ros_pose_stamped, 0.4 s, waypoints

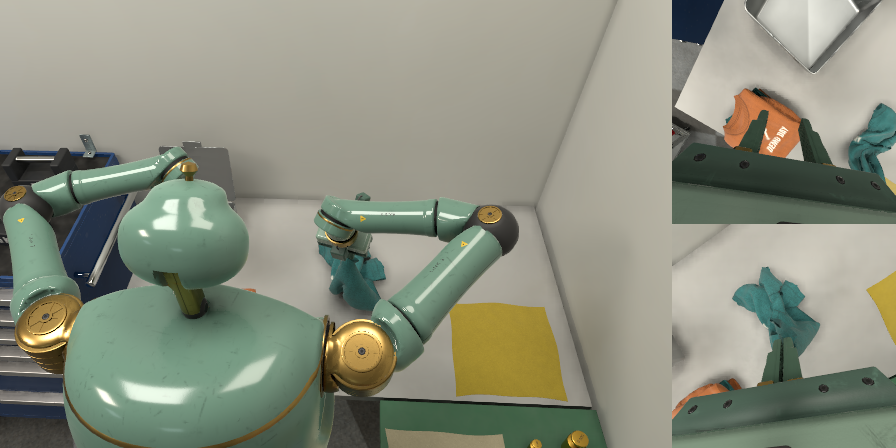R 439 -195 205, 34 -9 -93, -25 -97 0, 2. L 449 167 219, 0 0 -100, 49 -87 0, 43. Base. Camera -321 -246 1131, 67 7 -74, 10 -100 -1
right_pose: {position: {x: 0.4389, y: -0.1952, z: 0.2053}, orientation: {x: 0.976, y: -0.125, z: 0.179, w: 0.024}}
right_gripper: {position: 0.0020}
left_pose: {position: {x: 0.4492, y: 0.1673, z: 0.2187}, orientation: {x: 0.967, y: 0.253, z: 0.001, w: 0.001}}
left_gripper: {position: 0.0432}
base: {forward: 0.0000, left: 0.0000, turn_left: 0.000}

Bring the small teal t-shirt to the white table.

right_pose: {position: {x: 0.3335, y: -0.1949, z: 0.0923}, orientation: {x: 0.991, y: -0.104, z: 0.084, w: 0.011}}
right_gripper: {position: 0.0000}
base: {forward: 0.0001, left: 0.0000, turn_left: 0.000}
